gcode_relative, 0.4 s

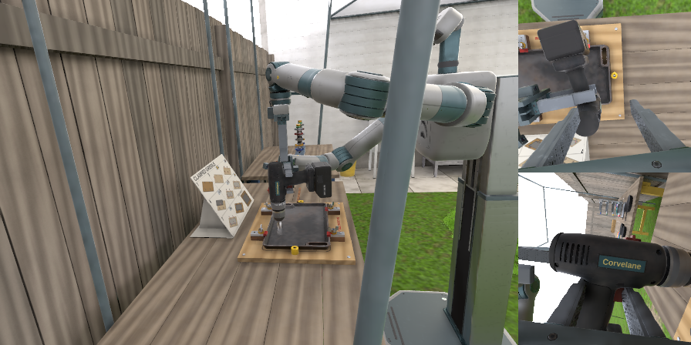R 622 228 1034, -15 99 -3, -1 -3 -100, 50. L 630 261 1145, 0 0 -100, -9 100 0, 82. Base. Camera 511 1275 1372, 19 -94 -27, -98 -18 -8

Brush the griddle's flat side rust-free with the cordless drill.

T1 G91 G1 X-0.3 Y-0.2 Z-0.2 A0.0 B0.0 C0.0 S40.6
T2 G91 G1 X23.9 Y-26.0 Z-2.1
